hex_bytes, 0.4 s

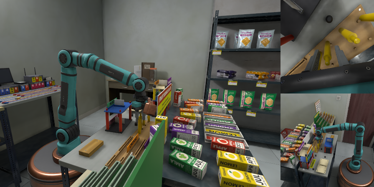R 6 388 899, 0 100 0, 77 0 63, 42. Base. Camera 458, 0 24 97, 100 -1 0

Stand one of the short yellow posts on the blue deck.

7FB80280B800800800F30800800800
